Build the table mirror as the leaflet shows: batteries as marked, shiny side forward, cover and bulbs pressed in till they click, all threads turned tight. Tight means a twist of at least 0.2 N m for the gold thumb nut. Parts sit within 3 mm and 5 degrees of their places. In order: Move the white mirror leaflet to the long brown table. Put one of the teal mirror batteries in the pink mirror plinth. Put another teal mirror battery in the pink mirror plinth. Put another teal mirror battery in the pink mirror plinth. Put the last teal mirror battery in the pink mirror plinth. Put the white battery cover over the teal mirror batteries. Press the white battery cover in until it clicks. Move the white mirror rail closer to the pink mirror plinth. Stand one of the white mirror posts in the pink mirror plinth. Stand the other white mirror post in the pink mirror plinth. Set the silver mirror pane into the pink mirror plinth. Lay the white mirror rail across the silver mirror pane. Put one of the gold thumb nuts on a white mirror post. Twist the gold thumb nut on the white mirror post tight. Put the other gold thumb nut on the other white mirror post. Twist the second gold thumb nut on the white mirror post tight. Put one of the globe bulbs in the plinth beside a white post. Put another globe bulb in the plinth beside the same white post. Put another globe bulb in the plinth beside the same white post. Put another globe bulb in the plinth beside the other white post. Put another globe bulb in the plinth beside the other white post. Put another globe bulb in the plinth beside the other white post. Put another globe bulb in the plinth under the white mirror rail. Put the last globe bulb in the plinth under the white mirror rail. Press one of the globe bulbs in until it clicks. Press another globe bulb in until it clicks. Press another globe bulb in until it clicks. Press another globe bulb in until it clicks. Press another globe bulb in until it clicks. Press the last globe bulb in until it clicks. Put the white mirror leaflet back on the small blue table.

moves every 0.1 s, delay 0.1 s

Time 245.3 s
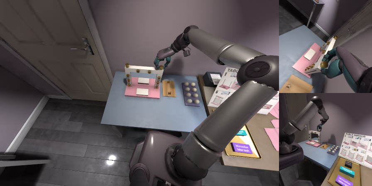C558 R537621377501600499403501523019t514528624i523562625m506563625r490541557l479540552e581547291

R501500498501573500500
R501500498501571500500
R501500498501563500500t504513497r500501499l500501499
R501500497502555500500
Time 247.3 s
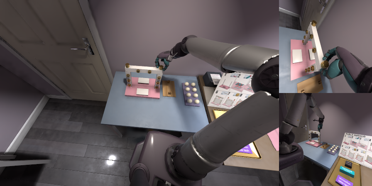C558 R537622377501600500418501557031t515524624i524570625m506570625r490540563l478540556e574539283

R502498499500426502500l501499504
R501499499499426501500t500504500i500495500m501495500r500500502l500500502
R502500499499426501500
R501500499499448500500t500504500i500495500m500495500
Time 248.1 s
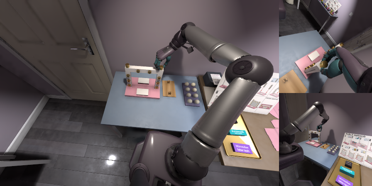C558 R537621377500600500401500488022t514526624i524563626m507563626r490540566l479539559e582554299

R502500498500573500500t501511498i499495498m499495497r500500498l500501498
R502500498500574500500t502517496i499492498m499492496r500500497l501500497
R502500498500573500500m499492496l501501497
R501500498501569500500t503515496i499492498m500490496r500500497l501501498
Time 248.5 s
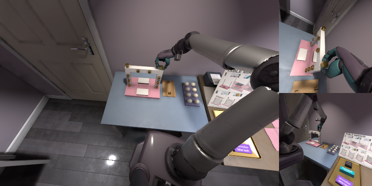C558 R537622377500600499424501565019t514528624i523562625m506563626r490540563l479539557e573538281

R501500498501560500500r500500497l500500498
R501500498502552500500l500500498
R501500497501547500500r500500497l500500498
R500499497501545500500
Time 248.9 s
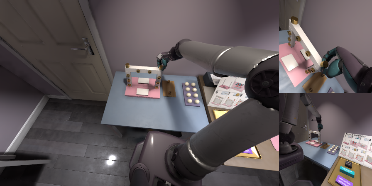C558 R537622378500600500478500598019t515529624i524563625m507563626r491540560l479540554e556531272

R500499497500544499500t501514496r499501497l500501498
R500499497500544499500t501513496m499491496
R500499498501527499500t501506499i499496499m500495498r500500499
R501500498501500499500t500499500i500500499m500499500r501499501l500499501
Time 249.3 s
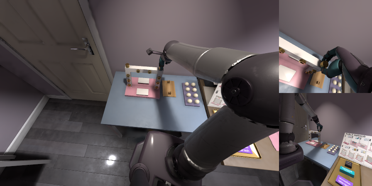C558 R537621377500600500524500597019t514529624i524563626m506564626r490541557l478541552e544530271

R501500498500476499500t500497500i500502500m500502500
R501500498500463500500t500496500i500504500m500504500
R501500498500458500500t500494500i500507500m500507499r500500502l500500502
R500499499501457500500t500496500i499507499m500507499l501499503
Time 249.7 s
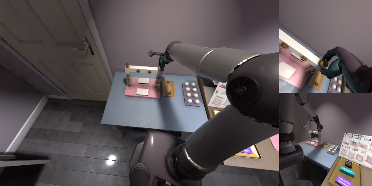C558 R537622377500600499492501600028t514525624i524568626m506569626r491540559l478540554e551531271

R500498500501456500500i500504499m500504499r499501504l501498503
R500498500501450501500i500501500m500501500r499500504l501499503
R500497500500441501500i500499500m500499500r499500504l500500502
R501497500500433502500m500498500
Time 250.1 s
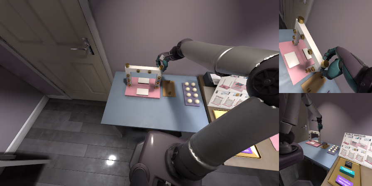C558 R537622377502600499441502581034t514523624i524572625m506572625r490540564l479539558e566534277

R501497500501428502500i500499500r500500502l500500501
R501497500500427502500r500500502l500500501
R501498499500426502500t501501500m500498500l500500501
R501499499499426501500t501504500i500496500m500495500
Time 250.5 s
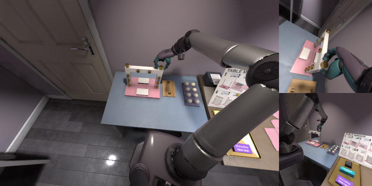C558 R537621377501600501401500513033t515523624i524571625m506570625r490540566l478539559e580548293

R501500499499427501500
R501500499499443500500i500496500m500495500
R501500499499466500500t500503500i500496500m500495500
R501500498i500496500m500495500
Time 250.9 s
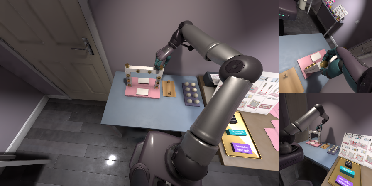C558 R537621377499600500415500447024t515527624i524566625m506565625r490540566l478539559e579562309

Ri500496500m500501500
Rt500498500i500496500
Rt500502500i499499500m500497499
R501500499500506500500t500507498i499498499m500493498r500501498l501501498
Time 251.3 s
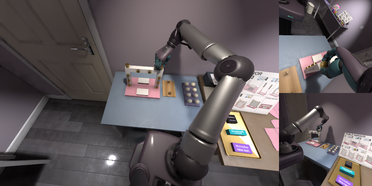C558 R537621377500600500417500444023t515526624i524564626m506565625r490540566l478539559e578563311

R501499499500527500500t500507499m500494499r500500497
R501499498500549500500t500507499i500497499l501501497
R501498498500565500500t501508498i499496499m499495498r500500497
R500499498500572500500t501509498i499495499m499493498r500500497l500500498
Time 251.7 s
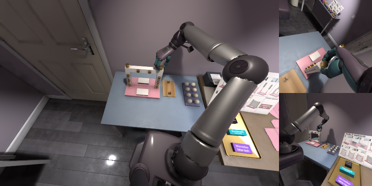C558 R537622377500600500401500483020t514528624i524563625m506564626r490540563l479540556e582555301

R500499498501574500500t502511497m500492497r500500497l500500498
R501499498501574500500t502512497i499494499m500492497r500500497l500500498
R501500498501573500500t503514496i499495498l500501498
R501500497501570500500r500501497l500501498
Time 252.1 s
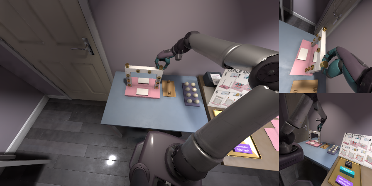C558 R537622377501600499421501562019t514528624i523563625m506563625r490540560l479540554e573539282

R501500497501562500500l500501498
R501499497502553500500r500501498l500501498
R500499498501547500500
R500499498501544500500
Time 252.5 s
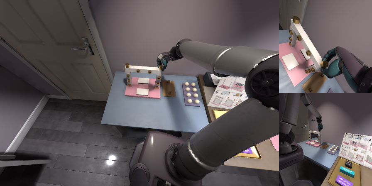C558 R537622377500600499475501597019t515529623i523564625m506563625r490541557l478542551e556531273

R500499498501543500500t502512497i499493498m500491496r500501499
R500499498501543500500
R500499498501533499500t501507498i500496499m500494498
R500499498501509499500t500501500i500499500m500499500r500499500
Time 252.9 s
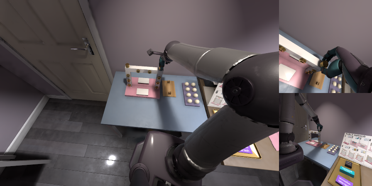C558 R537622377500600500522500598019t515529624i524564625m506563625r490542556l478542551e545530271

R500499498500483499500t500498500i500502500m500502500
R500499498500466500500t500496500i499504500m500504500
R500500498500459500500t500496500i499504500m500504500
R500499499501457500500i500503500
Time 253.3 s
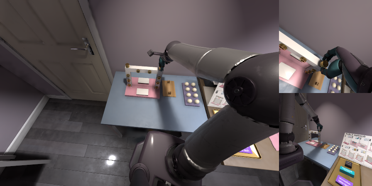C558 R537622377500600499496501600027t515526624i523568625m506568626r490541557l478542551e550531271

R501498499501457500500t500499500
R501498500501452501500t500499500m500503500r500500503l500499501
R501498500500444501500i500501500r500499503l501498505
R501497500500436502500r500499507l500499504
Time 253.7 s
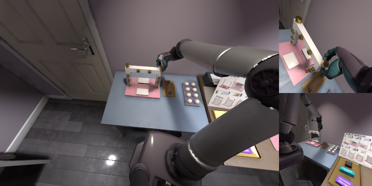C558 R537622377502600499445501584031t515524624i524570625m506571626r490541559l478540553e564534276

R501497500500430502500t500499500l500499503
R501497499500427502500l500500502
R502499499500426502500r500500502
R502499499500426501500t500503501i500496501m500494500r500500502l501499504
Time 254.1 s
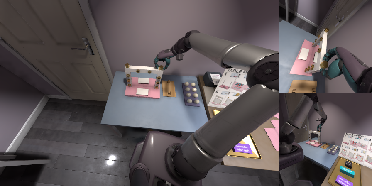C558 R537621377500600500402500518032t515524624i523570625m506571626r490540564l478540556e580547292

R502501499500427500500
R501501499499448500500i500495500m500494499
R501501498499491500500t500505500i500493499m500494499
R501500498498533499500t500505500i500493500m500494500
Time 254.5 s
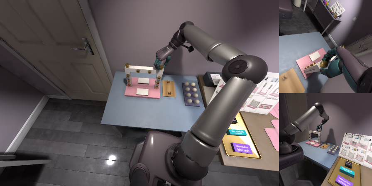C558 R537622377499600501409499459023t515527625i524565626m506564625r491540566l479539560e580559306

R501499497499560499500t500501500i500499500
R501500498499571500500t501505499i500498499m500499499
R501500498500574500500t502511497i499496498m499496497r500501498l500501498
R502501498500574500500t503517495i499494498m499494496r500500497l501500497
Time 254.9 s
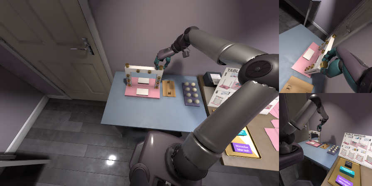C558 R537622377500600500404500529020t514527625i524563625m506563625r491540565l479539559e579545290

R501500498501573500500t503517495i499493498m499492497l501500497
R501500498501569500500t503517495i499492498m500491497r500500497l501500497
R501500498501560500500t503516496r500500497
R501500498501551500500l500500498
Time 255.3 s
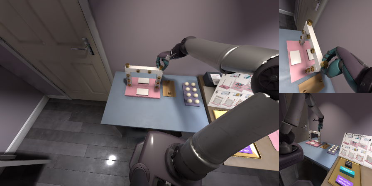C558 R537622378500600499453501588018t514530624i524563625m506564625r491540561l480539555e563533275

R500500498501546500500r499500497l500500498
R500500498501544500500
R500500498501544499500r500501497l500501498
R500500498500544499500
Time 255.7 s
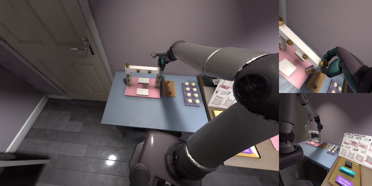C558 R537622378499600500502500600018t515530624i524563626m506564625r490540559l479540553e549530271

R500499498501529499500t501508498i499496499m500495498r500500499
R500500498501503499500t500499500i500499500m500499500r500499501l500499501
R501500498500479500500t500498500i500502500m500502500
R501500498500465500500t500496500i500504500m500504500
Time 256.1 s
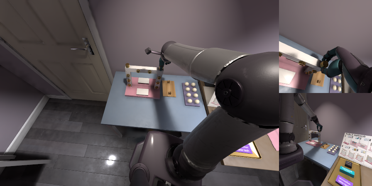C558 R537622377500600500516500599021t515528624i525564626m506565626r491539559l479539553e545530271

R501500498500460500500t500493500i500508500m500507500r500500502l500500502
R500499499501458500500t500495500i499507499m500506499
R501498499501457500500i499504500r499501504
R501498500501451501500i499500500m500501500r500501504l500500502
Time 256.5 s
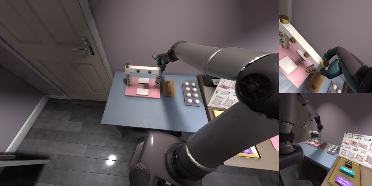C558 R537622377501600499471501596034t514523624i524572625m506572625r490540561l478539555e556531273

R501497500501443501500t501500500i500499500m500499500r500500503
R500497500500435502500r500500502
R500497499500429502500i501496499m500499500r500500502l501500502
R501497499500427502500
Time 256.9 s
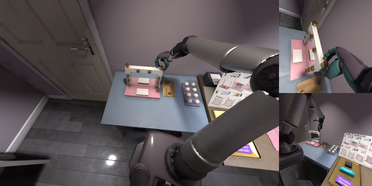C558 R537622377501600500417501555033t515523624i524571625m506571625r490540564l478539557e573539283

R502499499500426501500
R502500499500426501500t500505500i500496500m500495500r500500501l500500502
R501501499500427500500
R501501499499439500500t500505500i500496500m500495500
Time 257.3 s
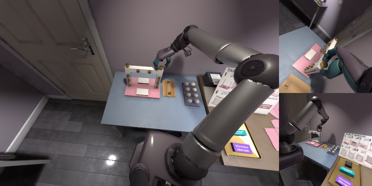C558 R537621377499600501403500475026t515526624i524568625m506567625r490540566l479539559e581555302

R501501499499462499500t500504500i500496500m500495500
R501501499499482499500t500499500i500496500m500495500
Ri500496500m500498500
Rt499501500i499500500
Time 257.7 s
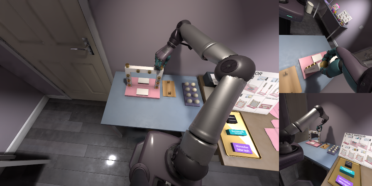C558 R537622377499600500417499444023t516526625i524564625m506564626r490540566l479539560e578562310

Rt500509498i499499499m500498499r500500499l500500499
R501500498499504499500t501514497i499495499m500494498r500500497l500500497
R501500498500523500500t501517496i499492498m500492497l501500497
R500499498500546500500t501515496r500500497
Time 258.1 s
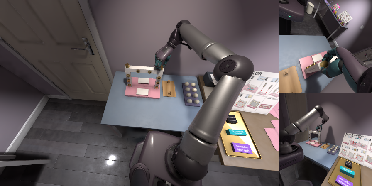C558 R537622377500600500414500449020t515528624i524564625m506563625r490540564l479539557e578561309

R501499498500563500500t501516496i499493498m500492497r500500497l501501497
R501499498500571500500
R500499498500573500500t503516496r500500497
R501499498501573500500t504516495r500500497l500500498
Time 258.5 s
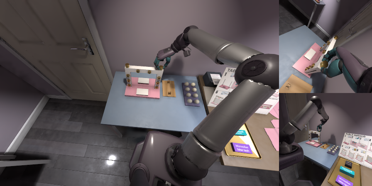C558 R537622377500600499402501521019t513529624i524563625m507563625r491540561l479540555e579547292

R501500498501572500500
R501500497501569500500r500501497l500500498
R500500497501562500500
R500500497501554500500
